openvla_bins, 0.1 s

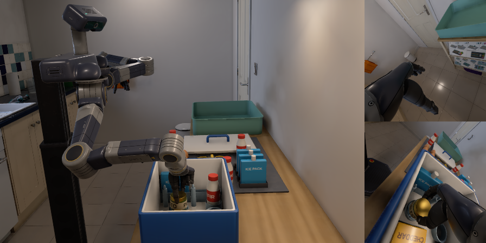R -12 248 1092, 6 97 25, 17 -26 95, 47, tips 15 15 124, 24 77 125, 7 76 125, -10 43 56, -22 42 51. L -388 -199 2058, 4 96 26, -58 24 -78, 96, tips 15 12 123, 21 -106 124, 4 -106 125, -13 -107 122, -28 -104 102. Base. Camera 612, -4 -96 -27

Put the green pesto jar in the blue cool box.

128 129 128 128 128 128 84 128 128 128 128 128 128 128 128 128 128 128 128 128 128 128 128 128 128 128 128 128 255 128 128 128 128 128 128 128 128 128 128 128 128 128 128 128 128 128 128
